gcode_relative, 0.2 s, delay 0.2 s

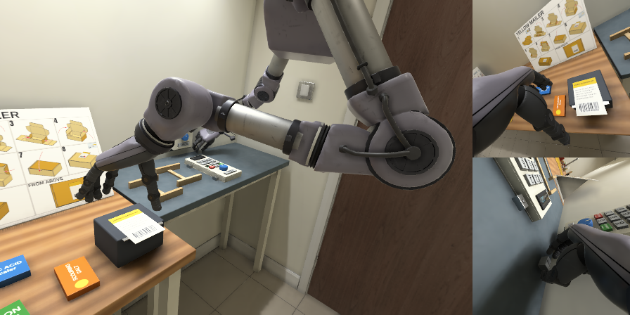R 433 -535 24, 50 -11 -86, 40 91 12, 35, tips 15 22 125, 23 71 125, 5 72 126, -11 40 66, -27 38 59. L 260 300 188, 0 0 -100, -100 0 0, 96, tips 15 12 123, 26 -105 124, 5 -106 125, -16 -106 122, -40 -102 103. Base. Camera -12 673 443, 19 -93 -32, -96 -24 13

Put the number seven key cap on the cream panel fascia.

T1 G91 G1 X0.0 Y0.0 Z0.0 A0.0 B0.0 C0.0 S18.5
T1 M100 (thumb) 0.0 2.8 0.0
T1 M100 (index) -0.5 -2.0 -0.4
T1 M100 (middle) 0.0 -3.3 0.1
